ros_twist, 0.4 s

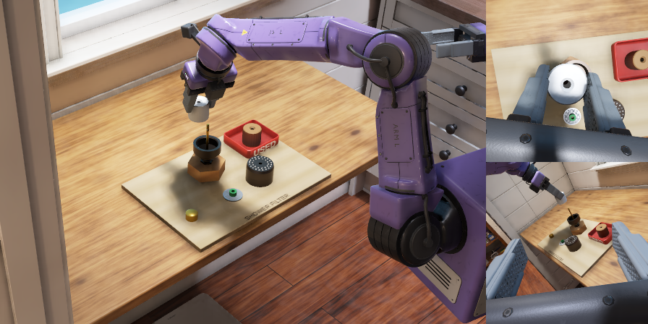R 446 -104 289, 35 93 -10, 89 -36 -26, 94. L 569 384 202, 44 -2 -90, -5 -100 0, 39. Base. Camera -666 1014 1095, 69 -41 -60, -48 -88 5

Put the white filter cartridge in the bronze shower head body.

right_twist: {linear: {x: 0.000, y: 0.000, z: 0.000}, angular: {x: 0.00, y: 0.00, z: 0.00}}
right_gripper: {position: 0.094}
left_twist: {linear: {x: 0.003, y: -0.022, z: -0.035}, angular: {x: 0.00, y: 0.00, z: 0.00}}
left_gripper: {position: 0.031}
cmd_vel: {linear: {x: 0.000, y: 0.000}, angular: {z: 0.000}}
